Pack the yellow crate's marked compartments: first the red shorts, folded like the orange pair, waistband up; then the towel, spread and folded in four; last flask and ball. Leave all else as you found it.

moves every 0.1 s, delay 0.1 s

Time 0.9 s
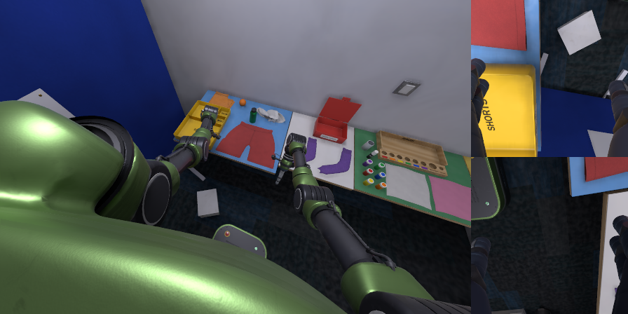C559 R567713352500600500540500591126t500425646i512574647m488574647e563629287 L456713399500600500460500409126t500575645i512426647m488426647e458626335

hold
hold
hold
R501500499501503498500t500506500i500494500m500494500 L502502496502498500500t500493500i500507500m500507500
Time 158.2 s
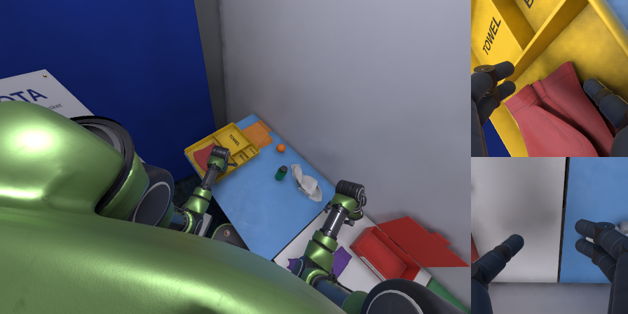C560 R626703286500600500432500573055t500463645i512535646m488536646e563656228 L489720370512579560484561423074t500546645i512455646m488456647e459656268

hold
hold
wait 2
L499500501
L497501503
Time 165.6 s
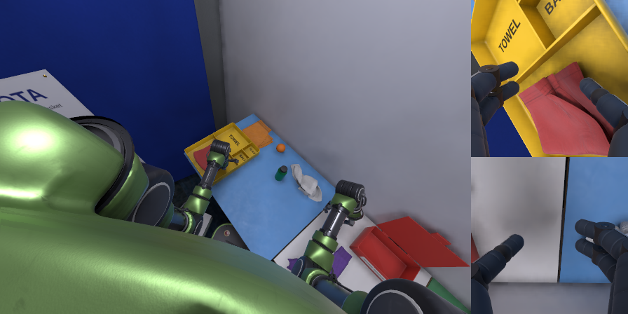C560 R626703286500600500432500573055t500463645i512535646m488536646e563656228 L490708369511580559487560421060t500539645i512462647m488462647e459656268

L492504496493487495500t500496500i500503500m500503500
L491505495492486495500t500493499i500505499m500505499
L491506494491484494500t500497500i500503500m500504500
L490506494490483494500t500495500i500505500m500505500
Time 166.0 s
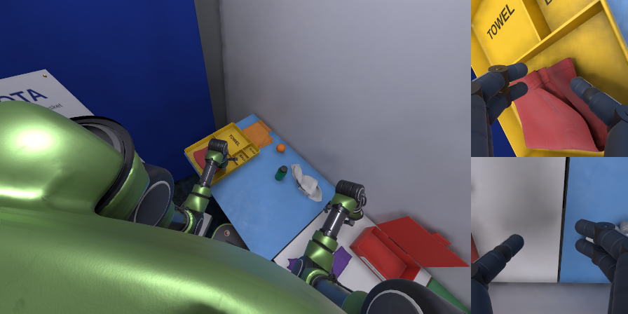C560 R626703286500600500432500573055t500463645i512535646m488536646e563656228 L488709368508584554502554416043t500530645i512470646m488470646e459656269

L489506494490482493500i500504500m500504500
L489506494489482493500t500492498i500506499m500506499
L489506493489482493500t500499500i500502500m500501500
L489506494489482493500t500495499i500504499m500504499
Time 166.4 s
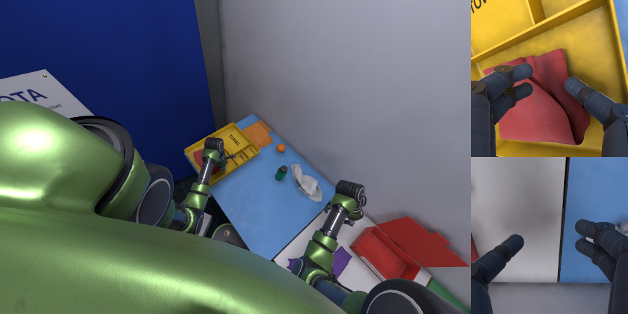C560 R626703286500600500432500573055t500463645i512535646m488536646e563656228 L485712366505589546522544413031t500524644i512475646m488476646e460656271

L489506494489482493500t500503501i500499500m500499500
L489506494490482493500i500499501
L489506494490483494500m500498501
L490506494491484494500
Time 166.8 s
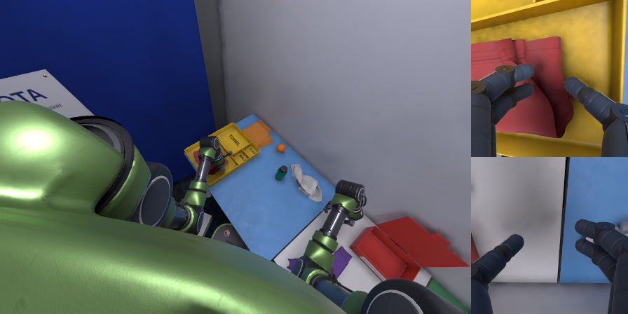C560 R626703286500600500432500573055t500463645i512535646m488536646e563656228 L481714364504593536542531415033t500526645i512475646m488476646e460656273

L491505494491485494500
L491505495492486495500
L492504496493488495500
L493503496494490496500
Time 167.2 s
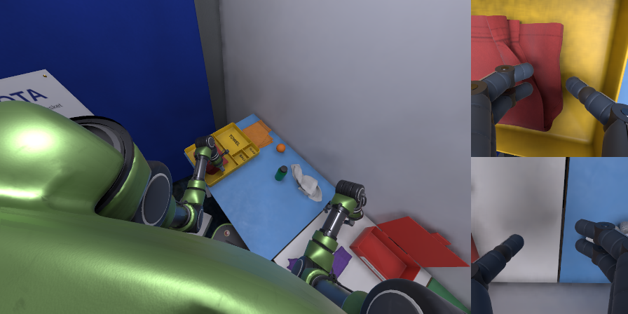C560 R626703286500600500432500573055t500463645i512535646m488536646e564656228 L479716362504596527557520420034t500526645i512475647m488475647e460656275

L496502497496493497500
L498501498498496499500
hold
hold
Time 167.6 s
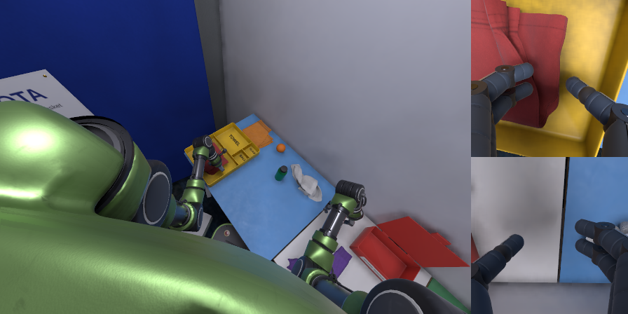C560 R626703286500600500432500573055t500463645i512535646m488536646e564656228 L477717361505597523563515424034t500526645i512475647m488475647e459656275

hold
L500502499499499500500i500499500
L500504499497499501500
L501507500495498501500
L501509500494498501500
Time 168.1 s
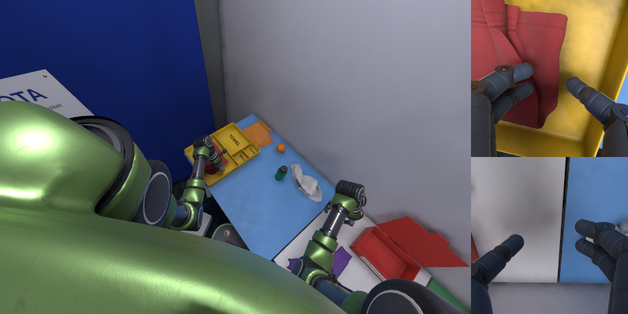C560 R626703286500600500432500573055t500463645i512535646m488536646e564656228 L477718361504598522564514424035t500526645i512474647m488475647e459656276

L502512500493497501500
L502514500492497501500
L501515500492497502500
L501514501492498502500
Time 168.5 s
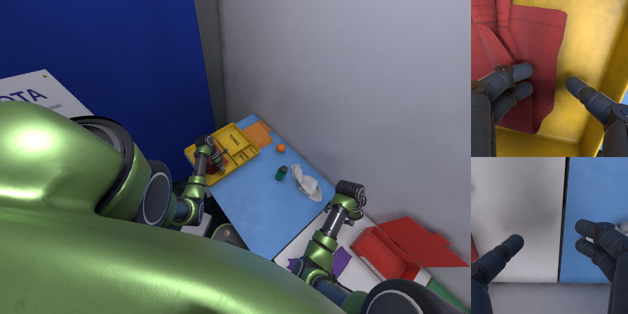C560 R626703286500600500432500573055t500463645i512535646m488536646e564656228 L478722361503599514566509426035t500526645i512474647m488475647e460655280

L501514500493498501500
L501513500495498501500
L500512499
L500510500498499500500
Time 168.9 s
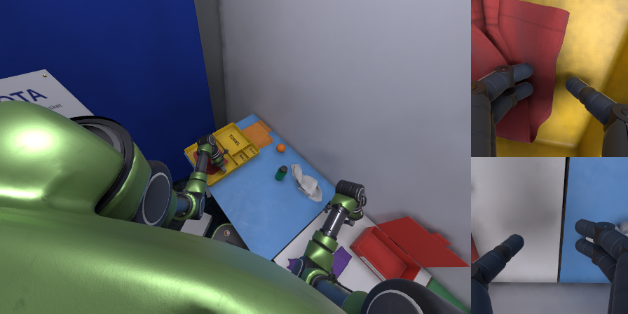C560 R626703286500600500432500573055t500463645i512535646m488536646e564656228 L478726362501600507568504427035t500526645i512474647m488475647e460654285

L500507500498499500500
Lm500499500
hold
hold
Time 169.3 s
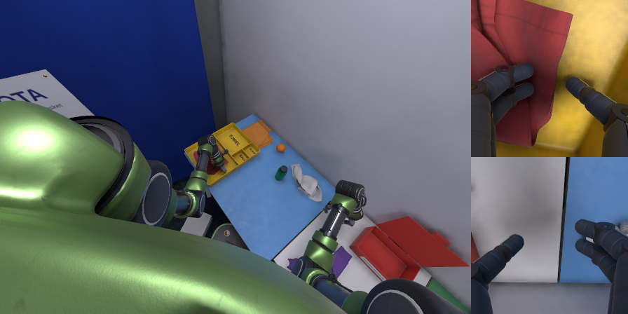C560 R623702279500600500433500574055t500463645i512535646m488536646e560654223 L477726358500600505567504426034t500526645i512475646m488475646e458653284

Lm500498501
hold
Lt500496500i500504500m500502501
Lm500504501
L500502498t500495500i500505500
Lt500496500i500505500m500504500
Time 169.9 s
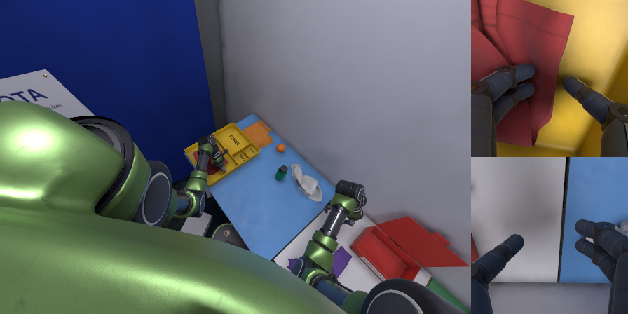C560 R623702279500600500433500574055t500463645i512535646m488536646e560654223 L477726358500600505567504426029t500523645i512477647m488477646e458653284

Lt500496500i500505500m500505500
Lt500496500i500505500
Lt500496500i500506500m500500501
Lt500496500m500499500
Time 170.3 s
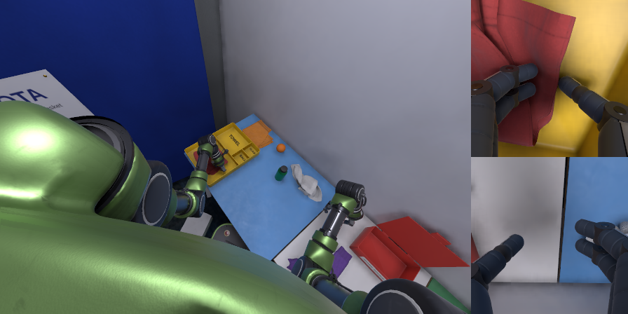C560 R626703286500600500432500573055t500463645i512535646m488536646e564656229 L478728362500600506569504427022t500518645i512479647m488478647e460654288

Lt500496500i500507499
Lt500496500i500502499
Lt500496500
Lt500495500
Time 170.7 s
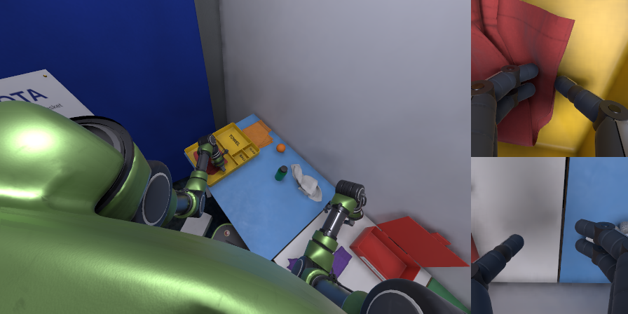C560 R626703286500600500432500573055t500463645i512535646m488536646e564656229 L478728362500600506569504427018t500513645i512479647m488477646e460654288

Lt500495500i500502499
Lt500495500
Lt500495500i500501499
Lt500495500i500501500
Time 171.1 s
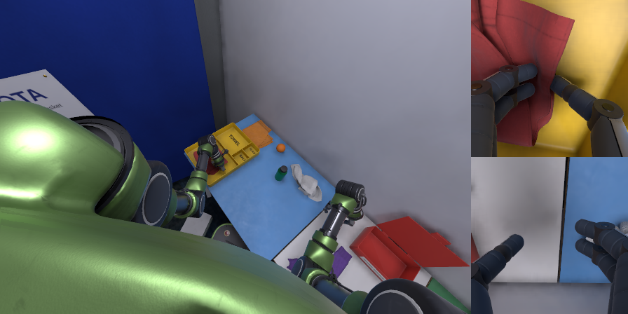C560 R626703286500600500432500573055t500463645i512535646m488536646e564656229 L478728362500600506569504427013t500508645i512479647m488477646e460654288

Lt500495500m500499500
Lt500496498i500503499m500502499
Lt500489494i500511497m500510498
Lt500482488i500517494m500517495
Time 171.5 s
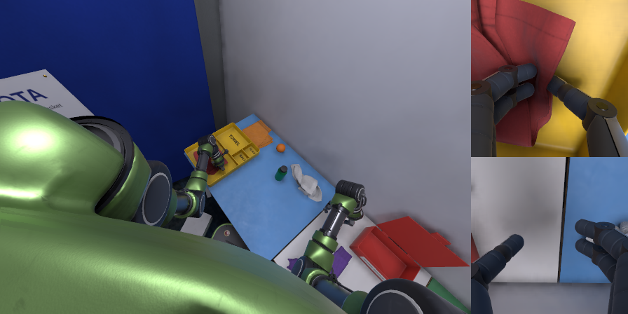C560 R623702279500600500433500574055t500463645i512535646m488536646e560654223 L477726358500600505567504426008t500503645i512478646m488477646e458653284

Lt500482489i500518494m500518495
hold
hold
Li500515495
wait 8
L500498497501500499500
L499495497502501498500
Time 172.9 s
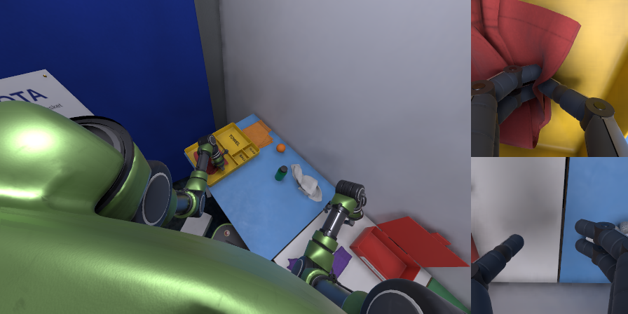C560 R626703286500600500432500573055t500463645i512535646m488536646e564656228 L478728362500600505569504427000t500496641i512483645m488482645e460654287

L499491497504501496500
L499488498505501495500
L498486499506501495500m500514495
L498484499506501495500
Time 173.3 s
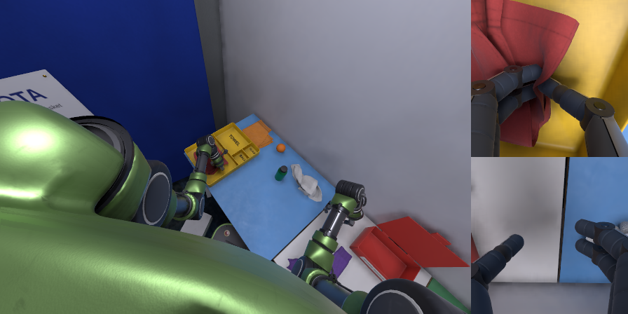C560 R626703286500600500432500573055t500463645i512535646m488536646e564656228 L478726362504600509568504427000t500496641i512484645m488483645e460654284

L498484499506502494500i500515494
L497484500506502493500
L497485501506502492500
L496485501506503492500
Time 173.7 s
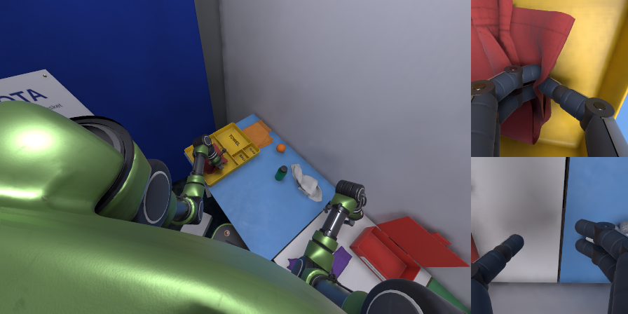C560 R626703286500600500432500573055t500463645i512535646m488536646e564656228 L478721362510598515567505426000t500496641i512484645m488483645e459655281

L496486502506503492500
L496486502506503492500
L496488502505502493500
L496489502505502493500
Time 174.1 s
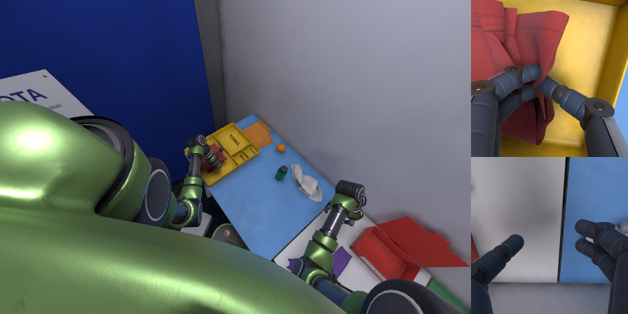C560 R626703286500600500432500573055t500463645i512535646m488536646e564656228 L477717363519596521565504424000t500496641i512484645m488483645e459655278

L496492502504502494500
L496493501503502495500
hold
L498497500
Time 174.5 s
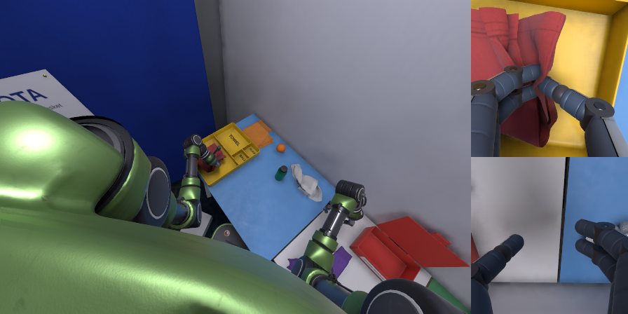C560 R626703286500600500432500573055t500463645i512535646m488536646e564656228 L476714364526593525564503423000t500496641i512484645m488483645e458655278

L499498500501500499500
hold
hold
hold
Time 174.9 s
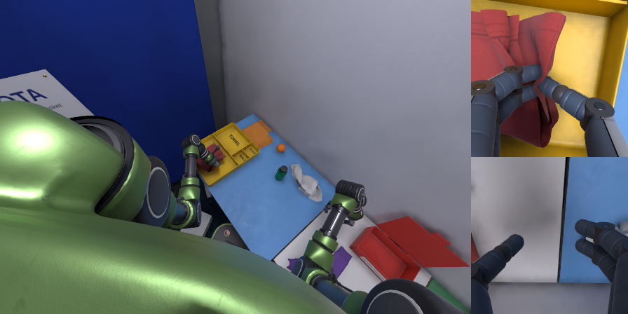C560 R626703286500600500432500573055t500463645i512535646m488536646e564656228 L475713364527593525564502423000t500496641i512484645m488483645e458655278

L501501498
L502502496499500501500
L504504495498500501500
L505505494497500501500
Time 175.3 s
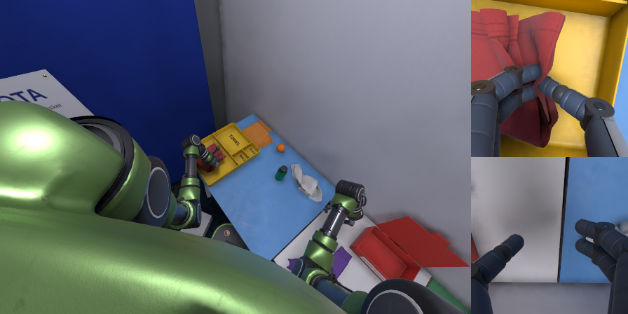C560 R626703286500600500432500573055t500463645i512535646m488536646e564656228 L476714364527593525564502423000t500496641i512484645m488483645e458655277

L505506494496500500500
L505507493496500500500
L505508493495500500500
L506509493495500501500
